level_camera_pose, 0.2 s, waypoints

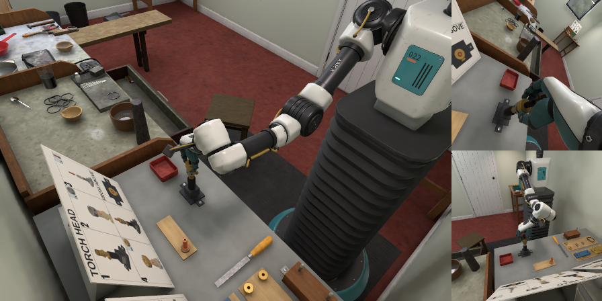R -65 668 597, 1 100 0, -46 1 89, 27, tips 15 26 124, 24 68 125, 6 68 125, -10 40 62, -21 39 56. Base. Camera 828, 4 71 70, 100 -6 0
R484667399501600500454501589027t500500500i500500500m500500500r500500500l500500500 B500500500

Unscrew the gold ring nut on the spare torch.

R484667399501600500419501558013t501512497i499493498m500493497r500500498l500500499
